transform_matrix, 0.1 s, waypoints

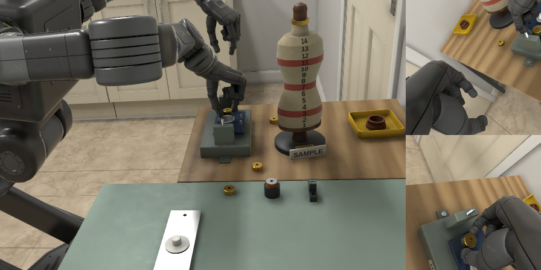R 464 35 58, 0 -1 -100, 79 62 -1, 12, tips 14 28 125, 15 66 126, 7 43 66, -10 40 60, -22 40 54. L 450 245 138, 0 0 -100, -86 51 0, 18, tips 15 -24 125, 16 -70 126, 6 -44 74, -10 -41 66, -22 -39 60. Base. Camera 559 -919 518, -15 86 -48, 99 11 -10
right matrix: -0.616 0.788 -0.002 0.464 0.788 0.616 -0.009 0.035 -0.006 -0.008 -1.000 0.058; gripper: 0.012; thumb: 0.014 0.028 0.125; index: 0.015 0.066 0.126; middle: 0.007 0.043 0.066; ring: -0.010 0.040 0.060; little: -0.022 0.040 0.054
left matrix: -0.507 -0.862 -0.001 0.450 -0.862 0.507 0.000 0.245 0.001 0.001 -1.000 0.138; gripper: 0.018; thumb: 0.015 -0.024 0.125; index: 0.016 -0.070 0.126; middle: 0.006 -0.044 0.074; ring: -0.010 -0.041 0.066; little: -0.022 -0.039 0.060
base: 0.000 0.000 0.000

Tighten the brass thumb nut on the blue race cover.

right matrix: -0.767 0.642 -0.001 0.465 0.642 0.767 0.003 0.035 0.003 0.002 -1.000 0.058; gripper: 0.000; thumb: 0.015 0.036 0.125; index: 0.015 0.064 0.126; middle: 0.006 0.044 0.074; ring: -0.010 0.040 0.066; little: -0.021 0.039 0.059
left matrix: -0.513 -0.858 -0.005 0.449 -0.858 0.513 0.004 0.246 0.000 0.006 -1.000 0.138; gripper: 0.019; thumb: 0.015 -0.024 0.124; index: 0.015 -0.070 0.126; little: -0.021 -0.039 0.060
